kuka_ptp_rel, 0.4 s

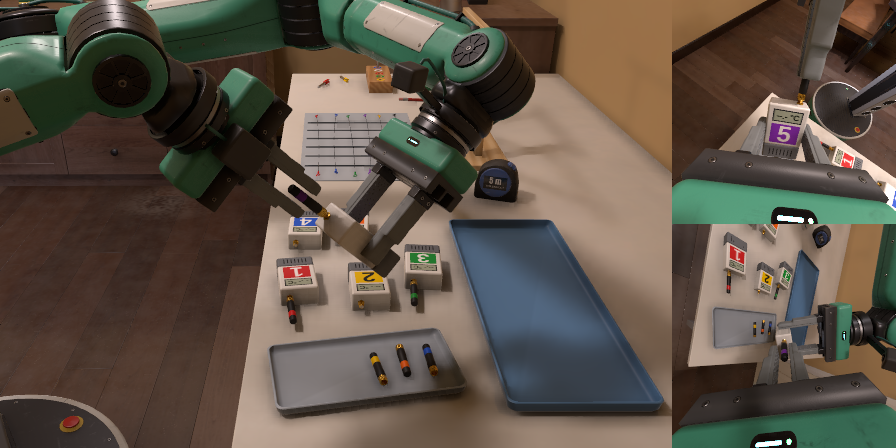R joints 90 -14 -71 57 -89 62 -106, 613 346 234, 8 71 -70, 6 70 71, 16. L joints 109 60 -111 71 145 -87 90, 634 405 178, -8 -70 -71, -99 12 0, 49. Torso joints 513. Camera 1109 35 506, -72 52 -46, 58 81 0

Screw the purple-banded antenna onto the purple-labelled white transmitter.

R: PTP_REL {A1 -0.01, A2 0.05, A3 0.01, A4 0.08, A5 0.11, A6 -0.03, A7 -32.75}
R: GRIP(0.0)
L: GRIP(39.3)
